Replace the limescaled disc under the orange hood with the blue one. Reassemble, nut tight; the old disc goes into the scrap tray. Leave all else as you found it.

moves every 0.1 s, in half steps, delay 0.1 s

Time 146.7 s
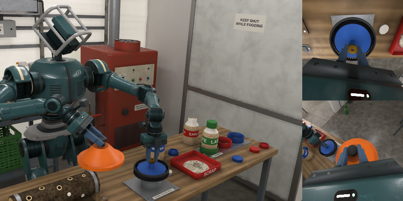C517 R465624510580560492490500400028e348609522 L511670565500600501589500545027e499614639

hold
L499502498498500501511
hold
hold
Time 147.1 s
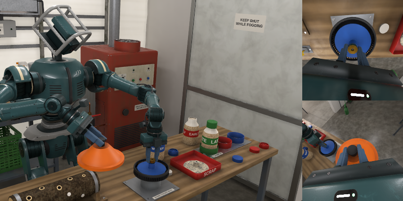C517 R465624510580560492490500400028e348609522 L511670565500600500590500543033e499614639

hold
L500498500500490500500
L500500500500452500500
L500500500501412502500
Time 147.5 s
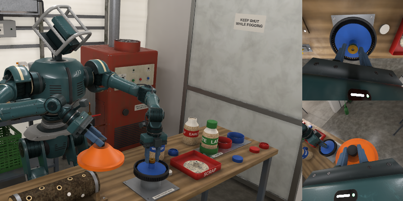C517 R465624510580560492490500400028e348609522 L511670565500600500587500550038e499614639

L501500502501392502500
L501500502502386501500
L500500500502386501500
L499498498501386502500
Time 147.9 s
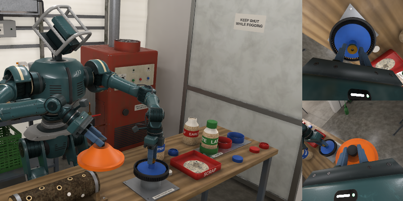C517 R465624510580560492490500400028e348609522 L511670565500600500526500597038e499615640

L500498500501386502500
L500500500501386502500
L502500499502386501500
L500500500502386501500e496512499
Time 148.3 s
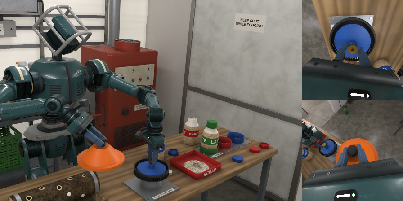C517 R465624510580560492490500400028e348609522 L511670565500600500446500584038e499616639

L500500500500386500500
L500500500500386500500
L500500500501388502500
L500500500501388502500
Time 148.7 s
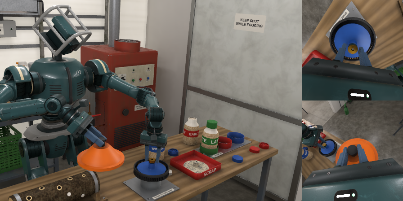C517 R465624510580560492490500400028e348609522 L511670565500600500401500516038e498618639

L500500500502386501500
L500500500502386501500
L500500500501386502500
L500500500501388502500
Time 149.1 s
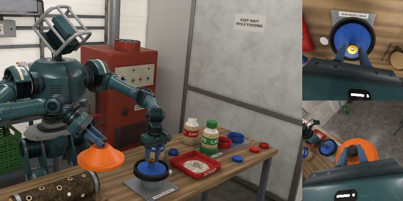C517 R465624510580560492490500400028e348609522 L511670565500600500422500437038e497620639

L501500502501386502500e496516499
L500500500502386501500
L500500500502386501500
L500500500501388502500
